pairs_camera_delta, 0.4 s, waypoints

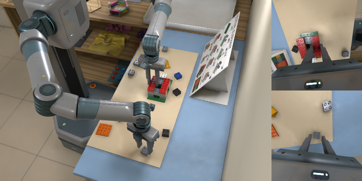R 40 251 1226, 8 65 75, 79 41 -45, 46. L 90 -41 1445, 8 65 75, -94 -20 28, 30. Camera 1142, -8 -65 -76

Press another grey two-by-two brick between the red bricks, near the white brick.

R: position x=+2 y=+14 z=+18 rotation rx=+0.0 ry=-0.1 rz=-0.1 | L: position x=+0 y=+1 z=+1 rotation rx=+0.1 ry=-0.1 rz=+0.1 grip=-30
